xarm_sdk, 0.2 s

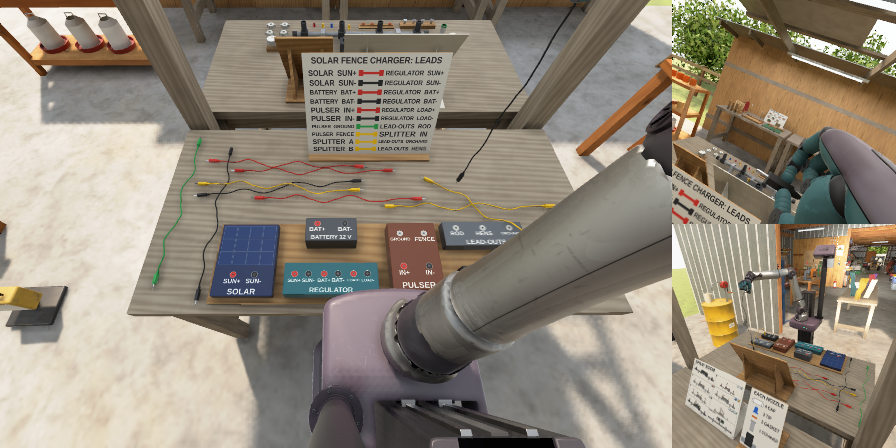R 561 -216 1429, 48 43 -77, 80 14 58, 0, tips 18 36 105, 18 57 108, 7 45 63, -10 43 56, -22 42 51. Base. Head 0 62. Camera 6 152 1642, 47 0 -88, 0 -100 0
arm.set_servo_cartesian([560.9, -215.9, 1429.0, 142.9, -15.9, 111.6])
arm.set_gripper_position(1)
arm.move_thumb(18.1, 35.9, 105.2)
arm.move_index(18.4, 57.2, 107.8)
arm.move_middle(6.8, 44.9, 62.8)
arm.move_ring(-10.5, 43.1, 55.7)
arm.move_little(-22.3, 42.2, 51.0)
base.move(0.0, 0.0, 0.0)
head.move(0.0, 61.9)

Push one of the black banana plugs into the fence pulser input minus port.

arm.set_servo_cartesian([559.3, -214.9, 1421.8, 142.9, -15.9, 111.6])
arm.set_gripper_position(0)
arm.move_thumb(20.1, 55.1, 94.3)
arm.move_index(24.4, 35.4, 87.0)
arm.move_middle(6.8, 44.9, 62.7)
arm.move_ring(-10.7, 43.3, 55.3)
arm.move_little(-21.9, 42.3, 51.2)
base.move(0.0, 0.1, 0.0)
